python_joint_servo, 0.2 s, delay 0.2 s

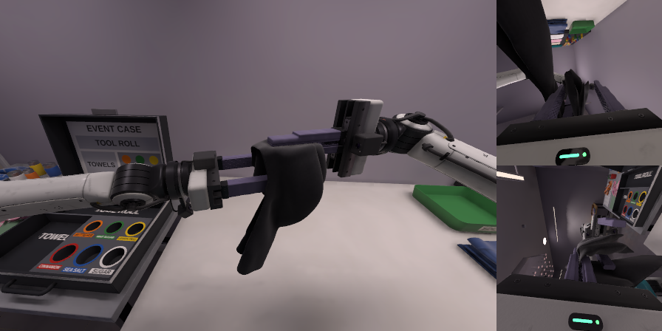R joints 85 36 -71 85 -12 68 22, 411 26 1286, -42 91 0, -8 -4 -100, 4. L joints 92 66 -92 130 -118 -1 -150, 450 19 1222, 42 -91 0, 91 42 -2, 74. Torso joints 398. Base. Head 12 30. Camera 159 19 1392, 85 18 -50, 21 -98 0
right.servo_j([1.489, 0.633, -1.244, 1.492, -0.203, 1.184, 0.383])
right.gripper.move(0.004)
left.servo_j([1.605, 1.148, -1.611, 2.276, -2.059, -0.021, -2.626])
left.gripper.move(0.074)
torso.move(0.398)
base.move(0.000, 0.000, 0.000)
head.move(0.209, 0.523)

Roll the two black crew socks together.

right.servo_j([1.489, 0.633, -1.244, 1.492, -0.202, 1.184, 0.385])
right.gripper.move(0.000)
